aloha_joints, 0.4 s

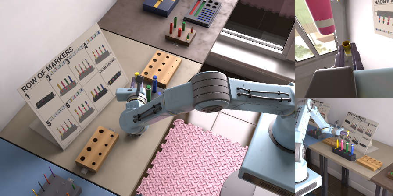R joints -43 59 -22 90 -97 91 -70, 632 97 194, 38 -92 -7, 91 38 -13, 15. Torso joints 518. Base. Camera 219 863 1207, 27 -55 -79, -89 -45 0
[-0.743, 1.037, -0.383, 1.569, -1.688, 1.582, -1.226, 0.21, 0.518, 0.000, 0.000, 0.000]

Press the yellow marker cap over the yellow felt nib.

[-0.932, 1.131, -0.427, 1.632, -1.833, 1.660, -0.997, 0.00, 0.519, 0.000, 0.000, 0.000]
